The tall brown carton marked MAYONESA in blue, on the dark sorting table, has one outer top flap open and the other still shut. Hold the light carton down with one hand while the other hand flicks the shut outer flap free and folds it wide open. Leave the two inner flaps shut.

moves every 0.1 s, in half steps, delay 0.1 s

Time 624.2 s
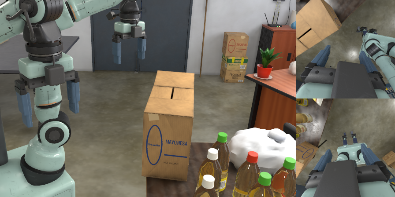C523 R450574396500600500424500435094e389555415 L486574507500600500424500435094e422548486

hold
Le498500510
Le494502522
Le492504536
Le491506545
Le493506549
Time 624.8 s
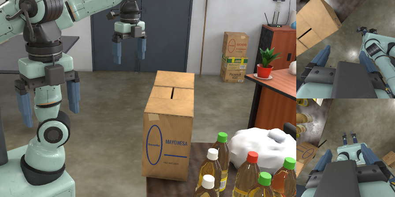C523 R450574396500600500424500435094e389555415 L486574507500600500424500435094e421549488

Le493508551
Le496508552
Le498510551
Le500512552
R505502507499498498460 L502502504e503512547
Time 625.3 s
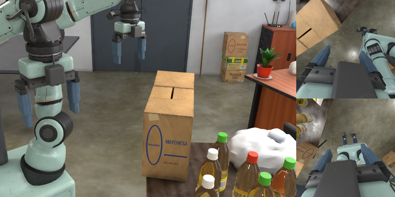C523 R450574396500600500424500435094e389555415 L486574507500600500424500435094e420550498

R520506522500492496460 L508506514498498496500
R544514547498482490460 L517514530496494495500
R574526582497470484460 L530524550493488490500
R596536613497460477460 L540532568490484487500
R608542637498454475480 L547538580489482485500
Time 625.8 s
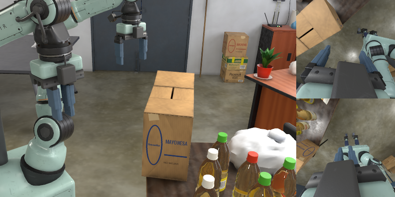C523 R457577403505600499431503428008e390556417 L489576511503600498426501432094e421552504

R607546648497450473500 L550542587488480483500
R603550654496448471500 L550542587490480482500
R594554660496448471500 L550544587490480482500
R586556666496448471500 L550544587490480482500
R577560670498448470500 L550544587490480482500
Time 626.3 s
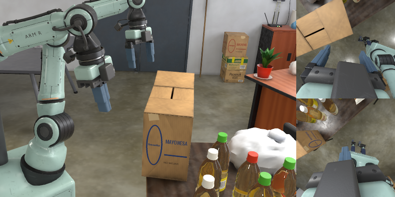C523 R476586431523597501458511410000e393557426 L498584527514599492436503423094e424553507

R567562672498448470500e504508561 L549546585490480482500
R557564674498448470500 L549546585490480482500
R546566674496448471500 L547548584490480482500e531514528
R536570676496448471500e503510549 L548550586490480482500e532518534
R525572676496448471500e506510534 L547552584490480482500
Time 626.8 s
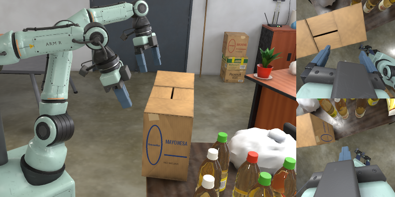C523 R488598463538592510493514401000e395559438 L507593543526596487446503416094e430554511

R514576677498450470500e513512525 L548554582490480482500
R505576676498448470500e516516523 L547558580490480482500
R497578677498448470500e521520528 L544562579490480482500
R490580676496448471500e526526535 L544566577490480481500
R487580673497448473500e533532536 L541572570488480483500
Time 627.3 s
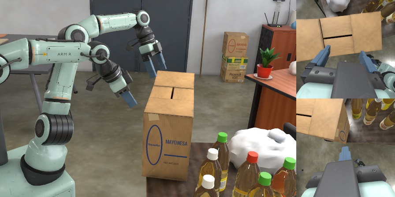C523 R491612496549584522528509404000e397562444 L516603558538591485458503409094e435559519

R487580662498452475500e540538537 L535576557488482483500
R491572643499456477500e539542536 L527572543492484486500
R495556611500466480500e535538531 L516560528493486490500
R497538575501476487500e526530521 L509542516497490493500
R500522541e517518510
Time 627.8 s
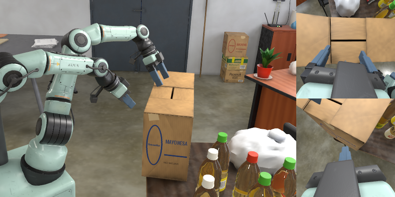C523 R489626524553577536555501416000e404568451 L522616568549586484468500405094e435565529

hold
hold
R500502500
hold
R498500501
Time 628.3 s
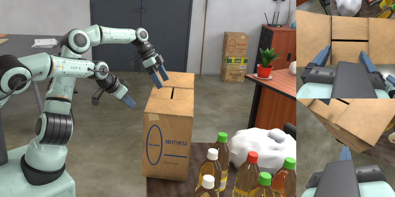C523 R489628527554575538558500418000e406571452 L522618568550585484470500405094e434566530

L500500500
L500502500
R513502510502500495500 L502512499
R529506522508500488500 L501526497
R545510533511500485500 L501536497
R555510537513500484500 L499540498
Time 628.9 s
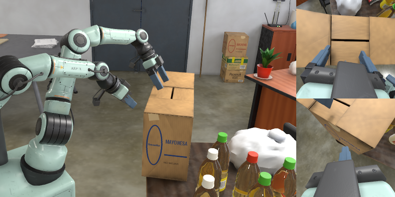C523 R491628529556573539558500418000e406571453 L522620568550585484470500405094e434566530

R553506532511500485500 L499536498
R545504524 L500530500
R534500514505500491500 L500520500
R527500506
R520494502
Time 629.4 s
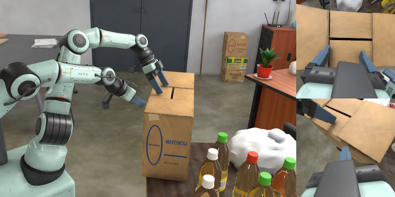C523 R500629534561566543558500418000e410577457 L522625568551585484470500405094e433567532

R513490501
R508476499
R509462496
R507450491
R506444484500500500500
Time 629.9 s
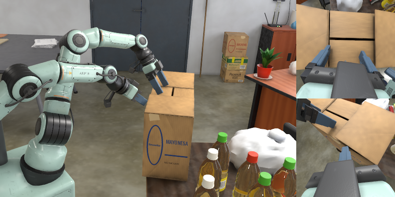C523 R501626534562566544558500419000e411578457 L522625568551585484470500404094e433567532

R506446482
R503454481
R500470489
R499484494
hold
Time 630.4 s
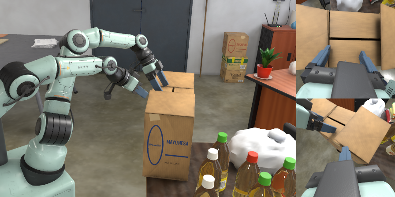C523 R502617530562565544558500419000e411576454 L522625568551585485470500404094e433567532

hold
hold
hold
hold
R503502503
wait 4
Re511506489
hold
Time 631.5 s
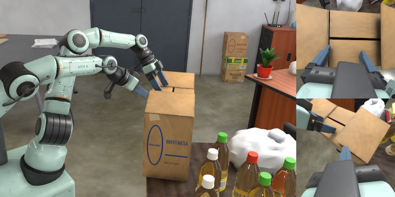C523 R502616530562565544558500419000e411576454 L522625568551585484470500405094e433567532

Re521512478
hold
R499510509e522514484
R494524522500498500500
R493544535
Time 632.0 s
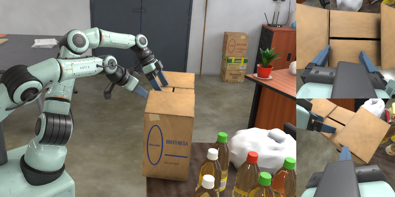C523 R502617531562566544558500418000e413578451 L522625568551585485470500405094e433567532

R496556543
R506554541
R520538531
R526518519
R523498508
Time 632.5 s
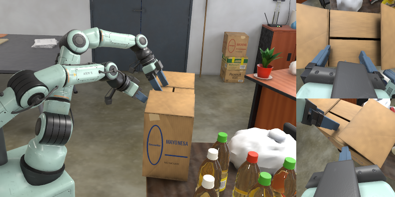C523 R502625537561566544559500419000e416583455 L522625568551585484470500405094e433567532

R515478500502504499500
R509456490501512497500
R505434476503522497500
R502414458502534495500
R499408442504540494500
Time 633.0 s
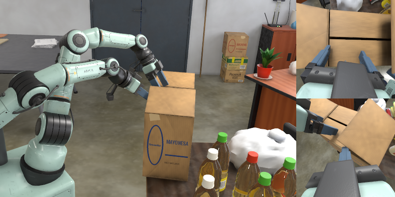C523 R504619536564565541554500416000e416584457 L522625568551585484470500404094e433567532

R498414429504542494500e457446486
R499434435504536494500e468456481
R501458456e483474486
hold
R503492492499506498500
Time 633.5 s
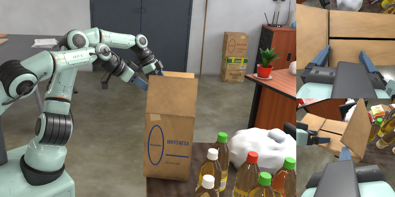C523 R503606525574562527534501406000e409575455 L522625568551585484471500404094e433567532

hold
hold
hold
hold
hold
Re511504491
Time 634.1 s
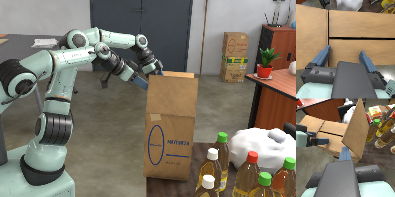C523 R503605524575561525532500405000e408575455 L522625568551585484470500404094e433567532

Re518508486
Re524512481
R505502502
R516516513500506500500e524530510
R534534523501514497500
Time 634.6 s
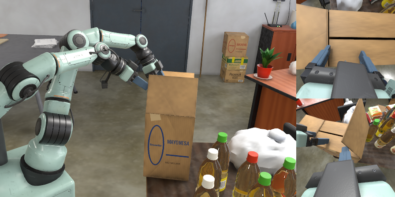C523 R503605524575561525532500405000e411576453 L522625568551585484470500405094e433567532

R537528506501520497500
R531502470500522500500
R515474422499518503500
R504462383498512505500
R496472363499504507500 L498514501501502502500
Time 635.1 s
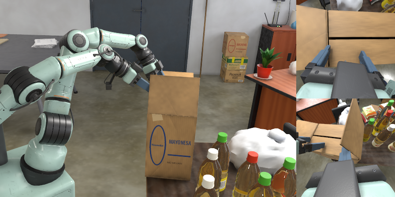C523 R508607521577561517521500402000e413580457 L522625568551585484471500404094e433567532

R489490357499502507500
R486520360499500507500
R484546370499500507500
R485566389497500508500
R488576410497500508500e487482429
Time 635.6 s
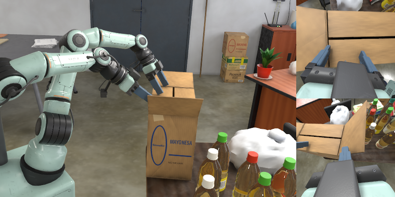C523 R506608495575564516520500402000e409568435 L522625568551585484471500404094e433567532

R490572437
R495560457
R496528476500500504500 L499500503
R499492487499500507540 L496482502
R498446486498500512540 L491446504
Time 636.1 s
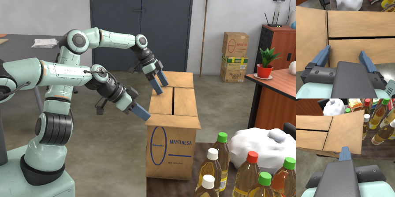C523 R504618484573567515520500402000e407565426 L522625568551585484470500404094e433567532

R495408478497498514540 L482406503
R491390463496498517540 L467384503
R488390451497498519540 L451384503
R489412453496498517522 L450408506
R492438460 L455436506
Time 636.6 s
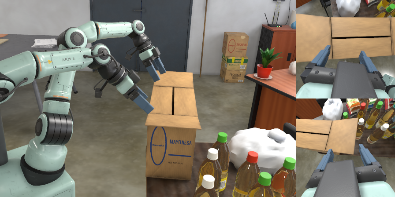C523 R503602478566574514521500402094e407565423 L517608568550585485470500405094e432564528

R495464472499498507500 L468464503
L483482501
hold
hold
hold
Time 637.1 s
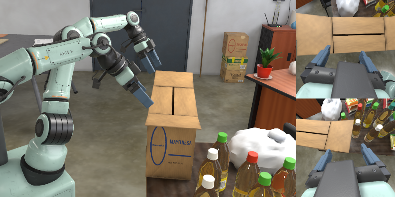C523 R502596474563576514522500402094e407565421 L512602569550585484470500405094e430562526

hold
hold
R500500500
hold
hold
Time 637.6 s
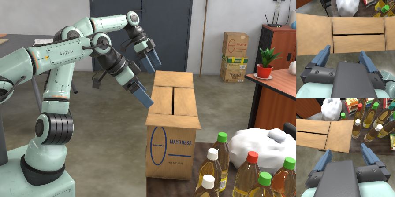C523 R502596474563576514522500402094e407565421 L512602569550585484470500405094e430562526

hold
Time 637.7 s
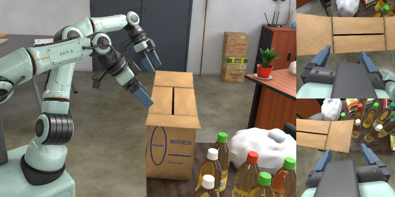C523 R502596474563576514522500402094e407565421 L512602569550585484470500405094e430562526

R499498498
hold
hold
R500500500
done
